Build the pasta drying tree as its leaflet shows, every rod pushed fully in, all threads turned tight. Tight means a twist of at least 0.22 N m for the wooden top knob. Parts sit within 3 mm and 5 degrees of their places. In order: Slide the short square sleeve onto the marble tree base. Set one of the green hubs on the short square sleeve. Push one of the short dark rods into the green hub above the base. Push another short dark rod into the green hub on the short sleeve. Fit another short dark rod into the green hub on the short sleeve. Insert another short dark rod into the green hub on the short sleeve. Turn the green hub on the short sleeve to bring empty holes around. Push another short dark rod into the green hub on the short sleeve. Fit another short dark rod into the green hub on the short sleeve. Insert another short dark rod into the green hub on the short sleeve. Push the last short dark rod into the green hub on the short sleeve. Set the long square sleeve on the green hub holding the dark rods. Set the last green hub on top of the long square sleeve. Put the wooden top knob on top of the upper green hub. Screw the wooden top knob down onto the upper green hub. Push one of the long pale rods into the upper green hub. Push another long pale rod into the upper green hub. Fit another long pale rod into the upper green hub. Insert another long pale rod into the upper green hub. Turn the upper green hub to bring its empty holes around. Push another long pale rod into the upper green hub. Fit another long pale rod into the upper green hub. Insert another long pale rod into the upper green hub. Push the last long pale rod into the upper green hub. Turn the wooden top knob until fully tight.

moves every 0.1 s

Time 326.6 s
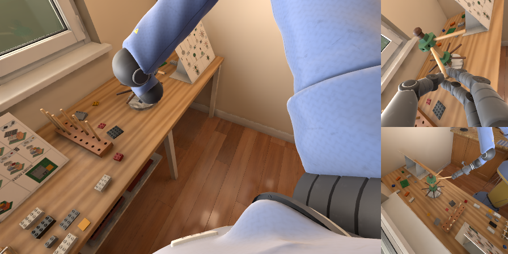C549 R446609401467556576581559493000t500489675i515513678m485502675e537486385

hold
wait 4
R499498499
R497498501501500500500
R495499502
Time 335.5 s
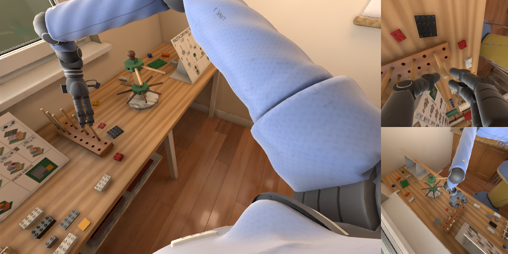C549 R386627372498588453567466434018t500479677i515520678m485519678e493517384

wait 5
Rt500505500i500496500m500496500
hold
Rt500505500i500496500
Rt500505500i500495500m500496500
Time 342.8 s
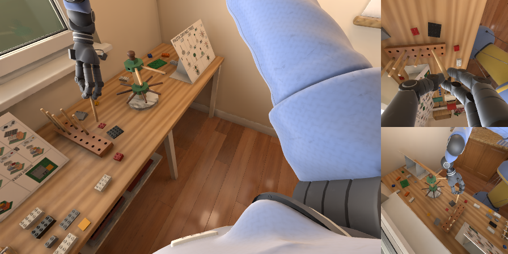C549 R402598383484586452586488451000t500490675i515515678m485503675e517500388

R543485534503482523500
R543486535504482523500
R544486536505483522500
R544489537506484522500
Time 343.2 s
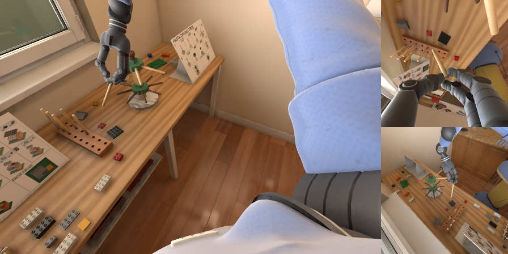C549 R421592399468582452594523476000t500490675i515515678m485503675e546498391

R544489539507484522500
R544491539508484522500
R543492540509485522500
R543494540510486521500
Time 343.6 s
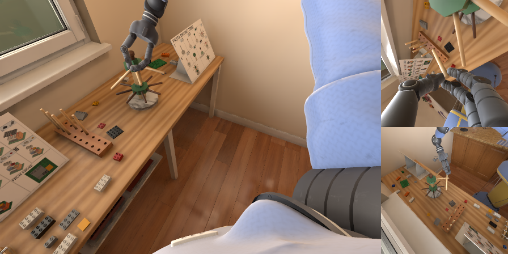C549 R437589415455575452586552500000t500490675i515515678m485503675e570500390

R542494541511487520500
R541495542512487520500
R541497542513488520500t500510496i500485494
R540499542513489519500
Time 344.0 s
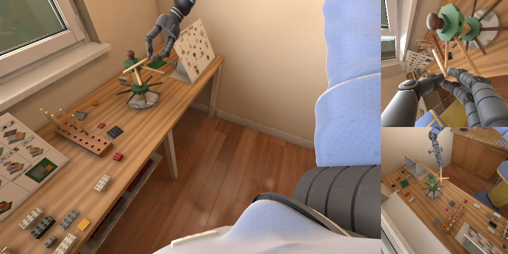C549 R458587437440566456560574529000t500490675i515514678m485503675e586503387

R540500542513490518500
R539501543513490518500
R539502544513491517500
R538503544514492517500
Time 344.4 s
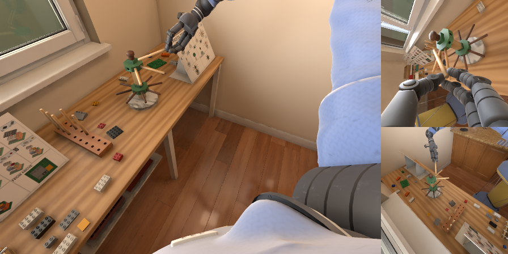C549 R475588457430558458534579552000t500490675i515514678m485503675e594509386

R537504544514492517500
R535508544515493516500
R528514542515494516500
R509525529513495513500
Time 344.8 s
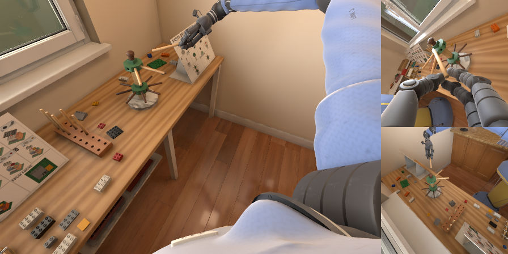C549 R488592474422549461511571569000t500490675i515514678m485503675e596520389

R489536513509497510500
R476533499505499506500
R475525491
R478516489
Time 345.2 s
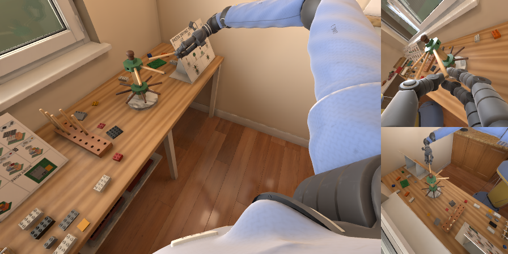C549 R480607476419545463502566575000t500490675i515514678m485503675e592531392

R484512491
R490507494
R494503496
Ri500484494
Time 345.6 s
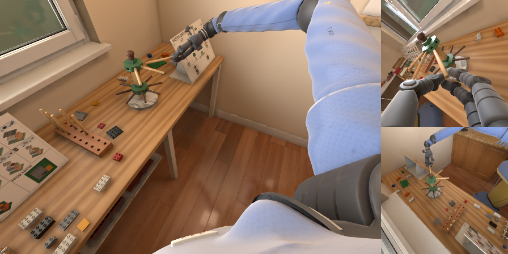C549 R476610474419545463502566575000t500490675i515514678m485503675e591534392

hold
R499498498501500500500
hold
hold
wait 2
